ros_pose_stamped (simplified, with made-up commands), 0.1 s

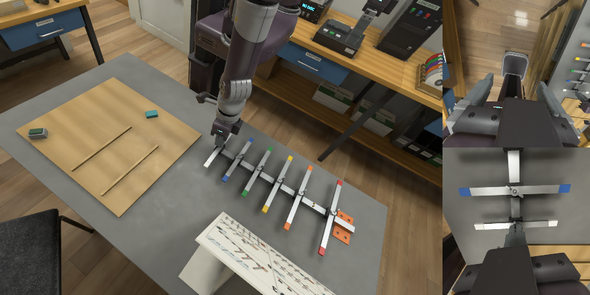R 174 -425 58, -1 -1 -100, 20 -98 1, 2. L 348 27 321, 0 0 -100, 0 -100 0, 94. Base. Camera 324 -799 593, -20 54 -81, 82 55 16
right_pose: {position: {x: 0.1736, y: -0.4245, z: 0.0582}, orientation: {x: 0.995, y: 0.098, z: -0.004, w: 0.003}}
right_gripper: {position: 0.0024}
left_pose: {position: {x: 0.3476, y: 0.0274, z: 0.3214}, orientation: {x: -1.000, y: 0.000, z: -0.001, w: 0.000}}
left_gripper: {position: 0.0940}
base: {forward: 0.0000, left: 0.0000, turn_left: 0.000}

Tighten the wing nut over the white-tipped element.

right_pose: {position: {x: 0.1759, y: -0.4263, z: 0.0519}, orientation: {x: 0.989, y: -0.145, z: 0.002, w: 0.004}}
right_gripper: {position: 0.0004}
left_pose: {position: {x: 0.3482, y: 0.0261, z: 0.3218}, orientation: {x: -1.000, y: 0.000, z: -0.001, w: 0.001}}
base: {forward: 0.0002, left: -0.0001, turn_left: 0.000}
